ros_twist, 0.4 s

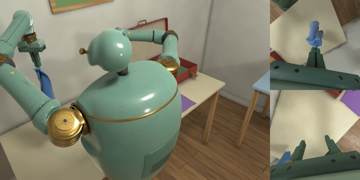R 461 -300 420, 10 0 -100, -70 -71 -7, 59. L 523 144 585, 0 1 -100, 71 70 1, 3. Base. Camera -473 373 1037, 62 -53 -57, -67 -74 -4

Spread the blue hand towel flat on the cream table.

right_twist: {linear: {x: 0.000, y: 0.000, z: 0.000}, angular: {x: 0.00, y: 0.00, z: 0.00}}
right_gripper: {position: 0.059}
left_twist: {linear: {x: 0.000, y: 0.000, z: 0.000}, angular: {x: 0.00, y: 0.00, z: 0.00}}
left_gripper: {position: 0.000}
cmd_vel: {linear: {x: -0.033, y: -0.120}, angular: {z: 0.000}}
